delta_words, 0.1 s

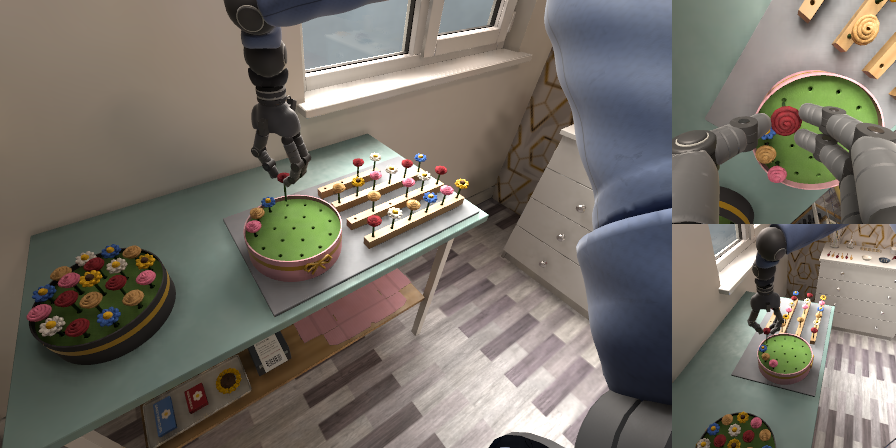R -131 427 644, 0 100 0, 90 0 -44, 27, tips 0 -25 176, 15 25 178, -15 23 177. Base. Camera 595, 0 68 73, 100 0 0

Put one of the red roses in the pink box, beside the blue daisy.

R right 1 down 18 near 1 close 15t500510497i500489496m500494498 B500500500
